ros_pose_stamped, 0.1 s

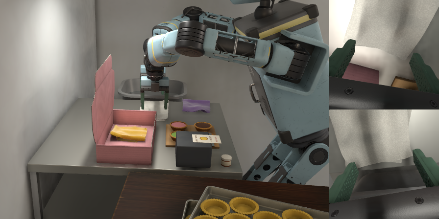R 522 -189 58, 0 1 -100, 99 10 0, 83. L 506 9 59, 0 -1 -100, -100 -9 0, 83. Base. Camera 458 1451 580, 0 -94 -35, -100 -1 3
right_pose: {position: {x: 0.5224, y: -0.1887, z: 0.0577}, orientation: {x: -0.670, y: -0.742, z: -0.003, w: 0.001}}
right_gripper: {position: 0.0833}
left_pose: {position: {x: 0.5060, y: 0.0087, z: 0.0586}, orientation: {x: 0.738, y: -0.674, z: 0.006, w: 0.004}}
left_gripper: {position: 0.0830}
base: {forward: 0.0000, left: 0.0000, turn_left: 0.000}

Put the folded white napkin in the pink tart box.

right_pose: {position: {x: 0.5293, y: -0.1844, z: 0.0582}, orientation: {x: -0.621, y: -0.783, z: -0.005, w: 0.009}}
right_gripper: {position: 0.0808}
left_pose: {position: {x: 0.4968, y: 0.0051, z: 0.0589}, orientation: {x: 0.777, y: -0.630, z: 0.011, w: 0.008}}
left_gripper: {position: 0.0800}
